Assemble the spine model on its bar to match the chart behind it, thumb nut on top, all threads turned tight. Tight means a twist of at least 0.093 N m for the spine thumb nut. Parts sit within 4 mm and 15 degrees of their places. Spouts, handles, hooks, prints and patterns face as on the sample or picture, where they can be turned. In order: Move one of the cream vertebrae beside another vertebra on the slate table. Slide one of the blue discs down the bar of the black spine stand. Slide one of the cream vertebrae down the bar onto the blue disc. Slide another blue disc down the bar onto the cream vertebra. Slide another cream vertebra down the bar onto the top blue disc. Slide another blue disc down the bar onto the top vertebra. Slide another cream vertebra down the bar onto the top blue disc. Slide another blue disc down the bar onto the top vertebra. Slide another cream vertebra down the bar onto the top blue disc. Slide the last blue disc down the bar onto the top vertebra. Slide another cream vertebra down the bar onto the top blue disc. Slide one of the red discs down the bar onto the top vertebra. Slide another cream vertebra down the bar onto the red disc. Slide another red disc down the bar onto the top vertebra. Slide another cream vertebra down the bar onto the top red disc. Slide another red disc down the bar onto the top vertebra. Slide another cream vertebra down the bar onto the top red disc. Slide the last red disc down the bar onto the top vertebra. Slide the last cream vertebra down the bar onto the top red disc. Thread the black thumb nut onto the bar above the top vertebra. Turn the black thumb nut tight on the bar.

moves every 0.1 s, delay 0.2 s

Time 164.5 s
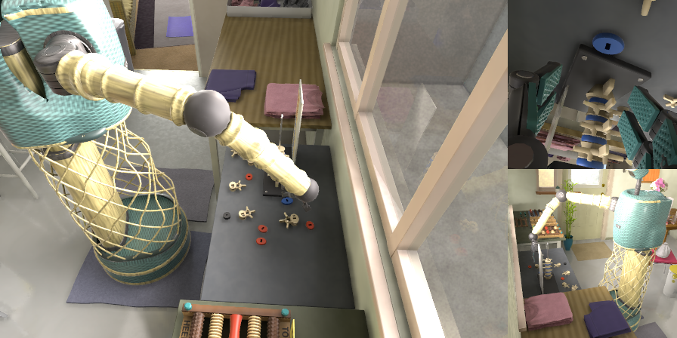C546 R546762474492576565401499489073e476625421

R496513504
hold
R500499500500500500500
hold
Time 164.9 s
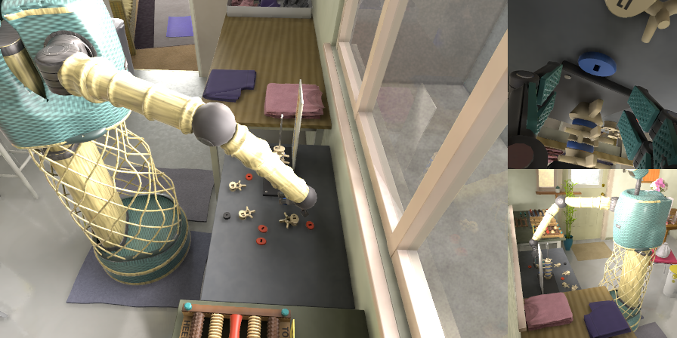C546 R543774477488576564402499482073e478635425

hold
R498507507
R497515514
R497519517
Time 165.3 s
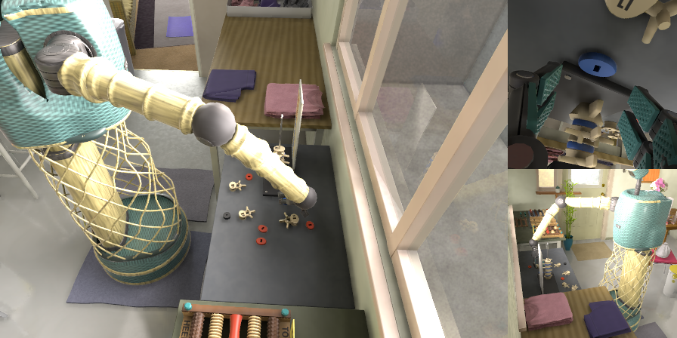C546 R543774477488576564402499482073e478635425

R497518516
R497515512
R498510509
R499505506
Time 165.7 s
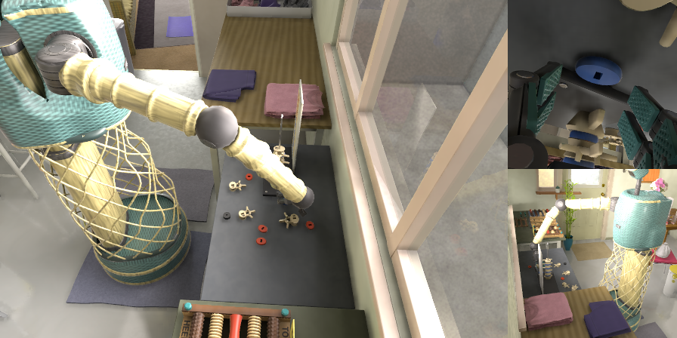C546 R542780482487576564402499482073e479641429

hold
hold
R499499500500500500474
R499500500
